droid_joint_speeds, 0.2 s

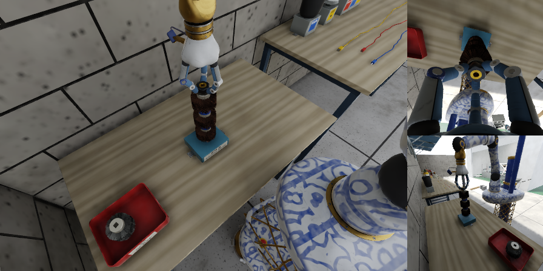R joints -42 24 -19 83 8 74 117, 488 236 310, 0 0 -100, -6 -100 0, 28, tips 0 -21 145, 22 9 146, -18 12 145. Torso joints 504. Base. Camera 114 390 669, 52 -20 -83, -42 -90 -5

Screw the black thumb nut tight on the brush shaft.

[0.00, 0.00, 0.01, 0.00, 0.00, 0.00, 0.01, 0.90, -0.003, -0.095, 0.053, 0.140, 0.024, 0.095, -0.085, 0.099, 0.086, 0.001, 0.000, 0.000, 0.00]
